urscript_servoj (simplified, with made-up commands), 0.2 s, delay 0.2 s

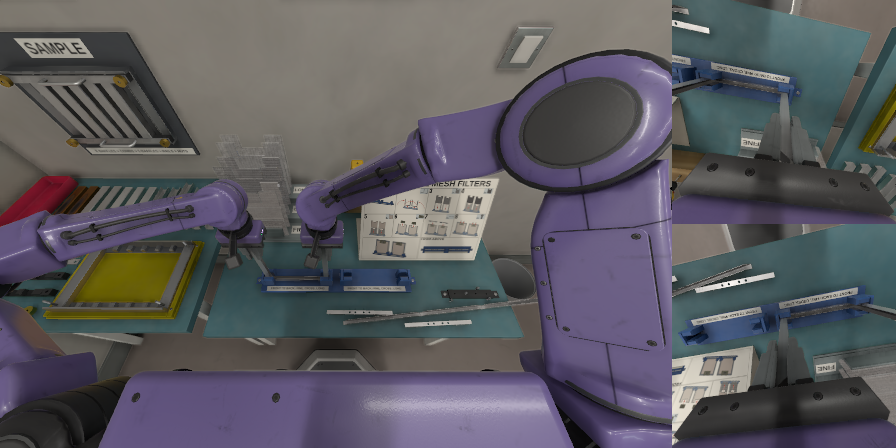R joints 134 -6 44 103 -25 -52 81, 399 32 914, -1 0 -100, 0 100 0, 14. L joints 103 64 70 127 -62 -95 91, 400 216 917, 1 0 -100, 0 100 0, 14. Torso joints 745. Base. Head 0 55. Camera 121 -1 1450, 58 0 -82, 0 -100 0
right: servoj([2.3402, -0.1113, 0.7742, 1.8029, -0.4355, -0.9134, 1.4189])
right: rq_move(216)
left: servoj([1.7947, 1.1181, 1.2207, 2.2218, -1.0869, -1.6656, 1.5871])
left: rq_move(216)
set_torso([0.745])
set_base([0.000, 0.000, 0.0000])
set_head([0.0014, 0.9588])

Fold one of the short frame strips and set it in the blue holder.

right: servoj([2.3378, -0.1183, 0.7750, 1.7935, -0.4294, -0.9242, 1.4209])
right: rq_move(254)
left: servoj([1.7911, 1.1072, 1.2162, 2.2148, -1.0876, -1.6668, 1.5920])
left: rq_move(255)
set_head([-0.0001, 0.9585])
